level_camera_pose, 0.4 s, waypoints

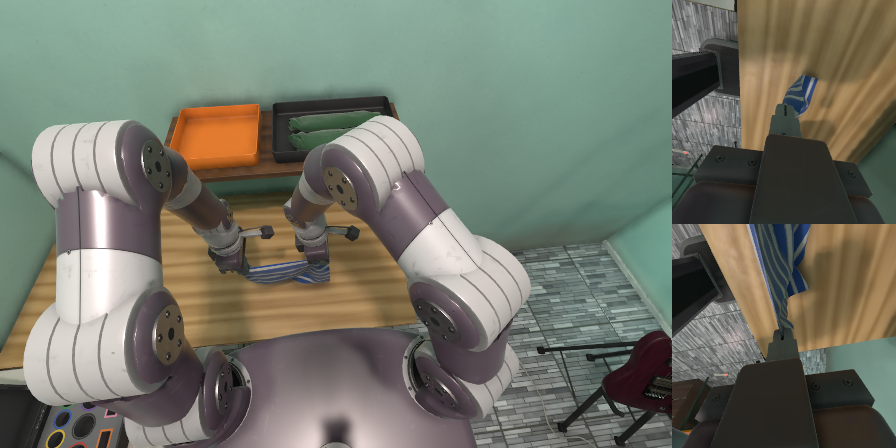R -32 678 345, 13 99 2, -9 0 100, 2. L -235 680 320, 0 100 -1, -10 1 99, 1. Base. Head -6 56. Camera 1644, 0 83 56, 100 0 0
R492669336513599502491500600002 L441670330500600499490501599001 B500500500 E500500

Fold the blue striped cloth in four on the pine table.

R493677327513599501491500600004 L442677321500600499490501599000 E501500
